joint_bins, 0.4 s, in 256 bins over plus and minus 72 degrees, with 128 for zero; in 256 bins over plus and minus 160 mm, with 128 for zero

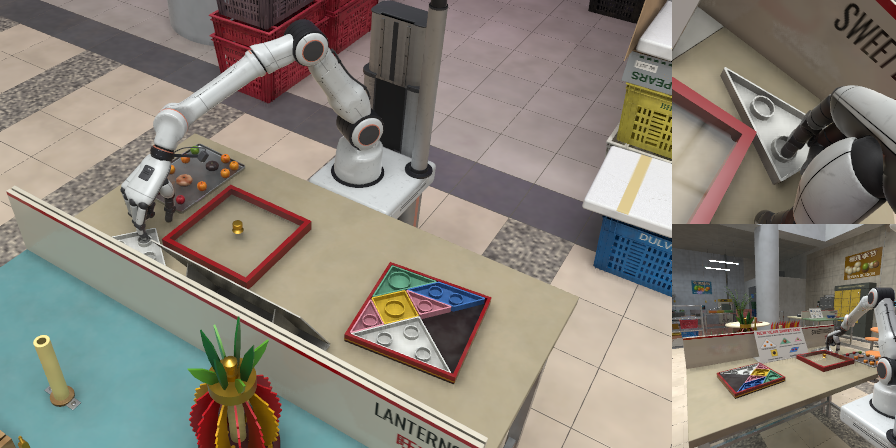R joints 30 24 93 22 40 -64, 679 -261 26, 0 0 -100, 100 1 0, 45, tips 21 21 176, 22 112 178, 9 62 105, -14 57 94, -31 55 84. Torso joints 342. Base. Camera 1650 963 1348, -63 -41 -66, -56 83 2

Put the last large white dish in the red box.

128 125 124 122 134 132 84 128 128 128 127 127 128 128 128 128 128 128 128 128 128 128 128 128 128 128
